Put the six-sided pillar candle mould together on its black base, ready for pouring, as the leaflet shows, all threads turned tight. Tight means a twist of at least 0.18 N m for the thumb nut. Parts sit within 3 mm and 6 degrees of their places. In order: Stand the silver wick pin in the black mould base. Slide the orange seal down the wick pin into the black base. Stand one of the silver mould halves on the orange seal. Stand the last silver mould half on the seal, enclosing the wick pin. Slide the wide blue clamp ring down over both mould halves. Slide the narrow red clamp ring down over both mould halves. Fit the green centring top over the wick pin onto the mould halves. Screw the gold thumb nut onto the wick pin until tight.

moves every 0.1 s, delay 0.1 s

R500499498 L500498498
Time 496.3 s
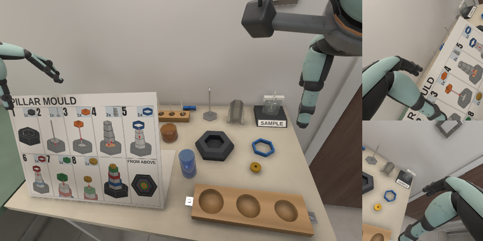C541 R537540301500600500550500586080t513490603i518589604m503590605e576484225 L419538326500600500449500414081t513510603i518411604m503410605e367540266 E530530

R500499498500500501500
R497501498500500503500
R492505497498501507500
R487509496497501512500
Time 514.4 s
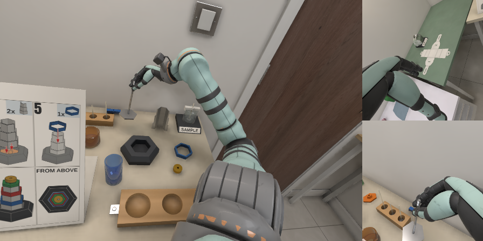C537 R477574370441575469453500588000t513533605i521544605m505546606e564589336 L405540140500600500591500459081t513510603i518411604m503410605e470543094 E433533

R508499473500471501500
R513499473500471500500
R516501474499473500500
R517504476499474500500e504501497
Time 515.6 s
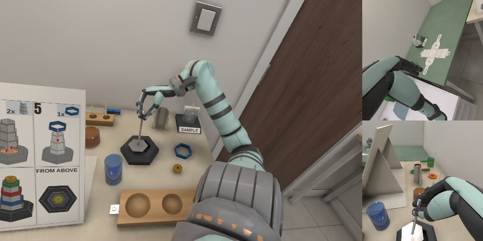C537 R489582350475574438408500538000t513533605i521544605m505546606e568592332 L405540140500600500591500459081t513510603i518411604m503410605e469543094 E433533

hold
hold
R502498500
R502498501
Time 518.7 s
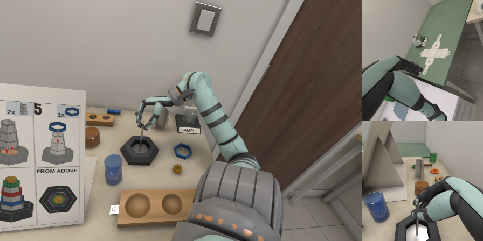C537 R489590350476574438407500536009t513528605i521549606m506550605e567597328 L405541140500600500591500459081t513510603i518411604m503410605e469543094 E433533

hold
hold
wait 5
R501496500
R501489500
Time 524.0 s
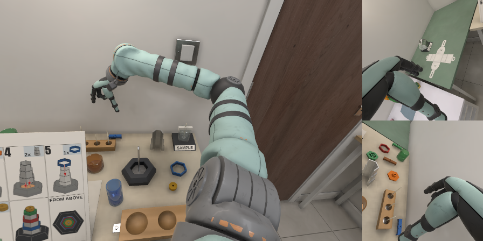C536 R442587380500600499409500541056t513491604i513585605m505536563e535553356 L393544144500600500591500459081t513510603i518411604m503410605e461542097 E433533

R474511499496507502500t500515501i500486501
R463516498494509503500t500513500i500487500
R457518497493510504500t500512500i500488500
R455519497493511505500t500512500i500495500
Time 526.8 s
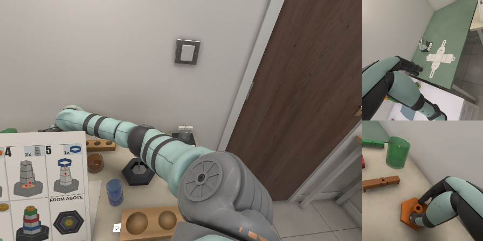C536 R389638377474594478436500577010t513524605i512557605m505536562e483587340 L393544144500600500591500459081t513510603i518411604m503410605e461542097 E433533

Rt500505500i500495500
Rt500505500i501495500
Rt500505500i501495500
Rt500504499i501496499
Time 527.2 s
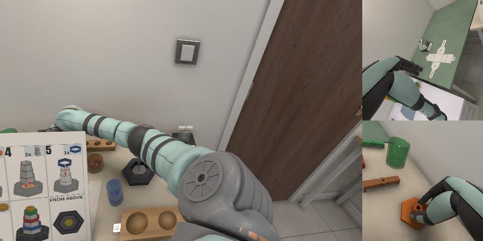C536 R389638377474594478436500577006t513527605i513554606m505536562e483587340 L393544144500600500591500459081t513510603i518411604m503410605e461542097 E433533

R501497500t501509497i501491497m500500498
R501489500t501514495i502487495m500500497
R501478500
R502464500t501515495i502486495m500500497
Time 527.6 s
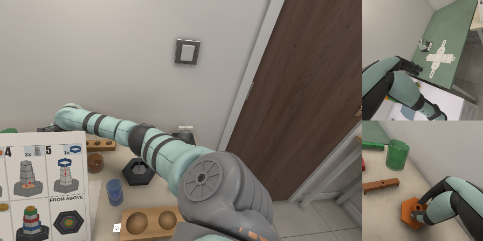C536 R389631377474594478436500577004t513528605i514553605m505537560e484586341 L393544144500600500591500459081t513510603i518411604m503410605e462542097 E433533

R502454500m500500497
R501449500
R501448499
R502447499t502514495m500500497e499476507
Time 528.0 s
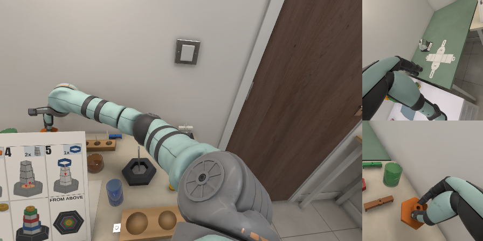C536 R389612377474594479436500577004t513528605i513552605m505537557e486578346 L393544144500600500591500459081t513510603i518411604m503410605e461542097 E433533

R505449499500499500500e502476508
R520459496500496500500
R535473492499494500500m500500498
R545486490499493500500
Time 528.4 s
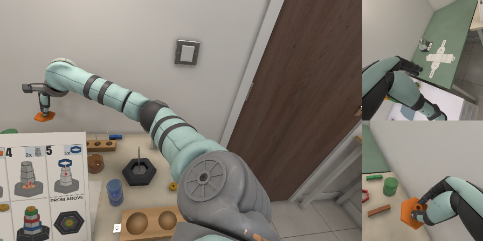C536 R397595375475594477432500574004t513528604i513552605m505537555e495572352 L393544144500600500591500459081t513510603i518411604m503410605e462542097 E433533

R550497489499492500500
R552501489499492500500m500501499
R552502488499492500500
R551502488499491499500
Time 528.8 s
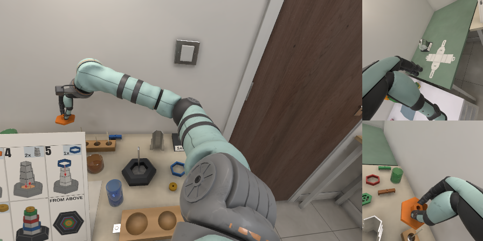C536 R418595370477594475424499566004t513528604i513552605m505537553e518570356 L393544144500600500591500459081t513510603i518411604m503410605e461542097 E433533

R551502488499491499500
R552502488499492500500e554482495
R552502488499492500500e551482491 Le499501500
R551502487499491499500e548489488
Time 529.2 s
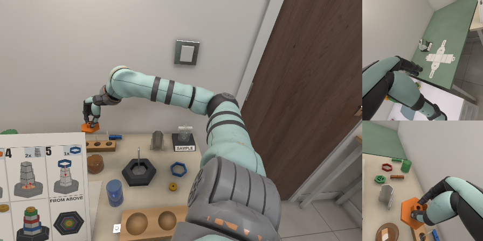C536 R440597364480594472417499556004t513528604i513552605m505538553e542562354 L393544145500600500591500459081t513510603i518411604m503410605e461543097 E433533

R550502486499491499500e544502485
R550501488500492499500e543516481
R551502489500492500500e542520477
R550501490499492500500e539519475
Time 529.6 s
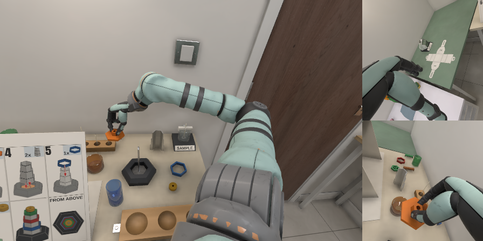C536 R462598358484594470411499545004t513528604i513552605m505538553e561567345 L393544145500600500591500459081t513510603i518411604m503410605e460543097 E433533

R546502490499493499500e532516476
R531506493500495499500
R516510497
R506507499
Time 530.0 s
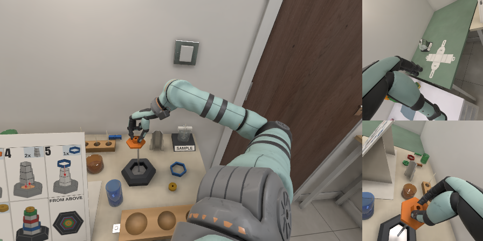C536 R475601355487594469408500538004t513528604i513552605m505538553e570574337 L393544145500600500591500459081t513510603i518411604m503410605e460543097 E433533

R502502500
hold
hold
R501500500500499500500
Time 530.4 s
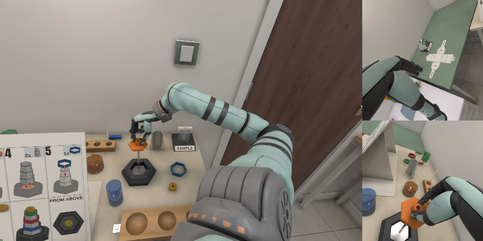C536 R476601355487594469408500538004t513528604i513552605m505538553e571574337 L393544145500600500591500459081t513510603i518411604m503410605e460543097 E433533

R501503501
R501505501
R501507500
R501509500
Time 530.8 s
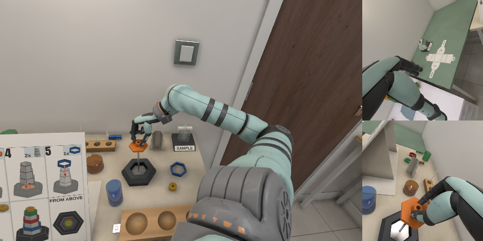C536 R476605355488594469407500537004t513528604i513552605m505538553e571575336 L393544145500600500591500459081t513510603i518411604m503410605e460543097 E433533

R501512500
R501519499
R501526500
R501532500
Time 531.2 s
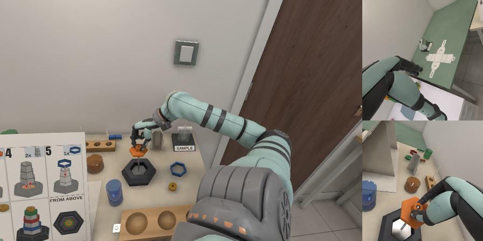C535 R476612356487594469407500537005t514528604i513552605m505538553e571580336 L393544145500600500591500460081t513510603i518411604m503410605e460543098 E433533

R500534501e498523491
R500535501
R501533501t498514495
R501526500
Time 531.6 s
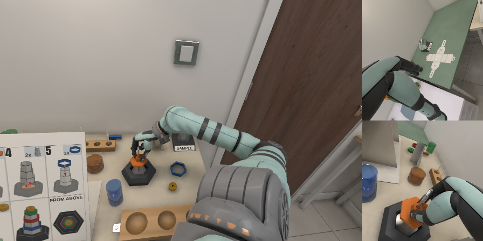C535 R476625356487594468407500537005t515528604i513552605m505538553e570588332 L393544145500600500591500460081t513510603i518411604m503410605e460543098 E433533

R501519500
R501512500
hold
hold
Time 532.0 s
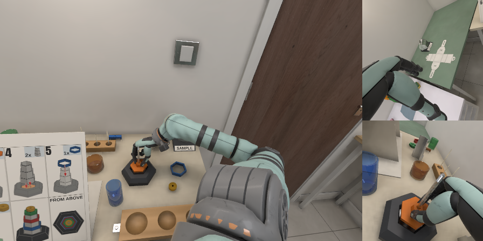C535 R476629356487594469407500537005t514528604i513552605m505538553e569590331 L393544145500600500591500460081t513510603i518411604m503410605e460543098 E433533

hold
R501504500
R501506501500499500500
R501508501500498500500
R501509501
R501508501
